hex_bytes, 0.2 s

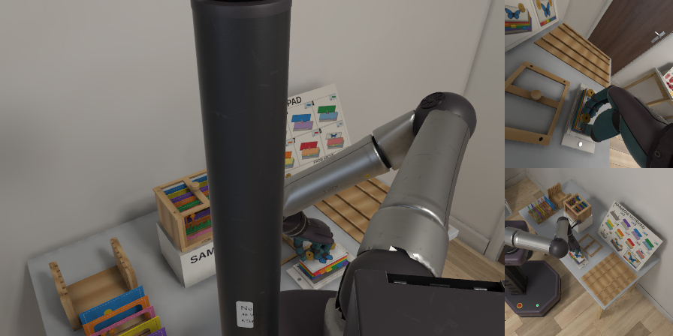R 130 757 717, -1 100 0, 91 0 41, 15, tips 14 30 124, 24 60 125, 6 60 125, -10 43 56, -22 42 51. Base. Camera 811, -1 57 82, 100 1 0

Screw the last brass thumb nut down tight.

7FC80080480080AD4BFEE800800800800800800800800800800800800800800800800800800
